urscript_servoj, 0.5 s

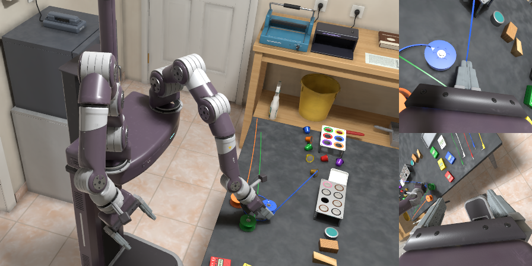R joints 64 13 5 128 44 47 101, 289 -399 1106, 43 27 -86, -24 -88 -40, 94. L joints -25 49 59 52 -109 35 -8, 557 93 837, 65 30 -70, 60 -76 23, 0. Torso joints 789. Base. Camera 722 -1111 2082, -29 74 -60, 90 42 8
servoj([1.1181, 0.2303, 0.0953, 2.2305, 0.7767, 0.8128, 1.7569]) # right
rq_move(0) # right
servoj([-0.4325, 0.8507, 1.0212, 0.9156, -1.9069, 0.6144, -0.1460]) # left
rq_move(255) # left
set_torso([0.789])
set_base([0.000, 0.000, 0.0000])

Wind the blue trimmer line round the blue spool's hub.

servoj([1.1191, 0.2298, 0.0953, 2.2311, 0.7760, 0.8136, 1.7564]) # right
servoj([-0.3239, 0.9683, 0.8788, 0.8465, -1.7019, 0.6658, -0.1776]) # left
rq_move(254) # left
set_base([0.000, 0.000, 0.0004])
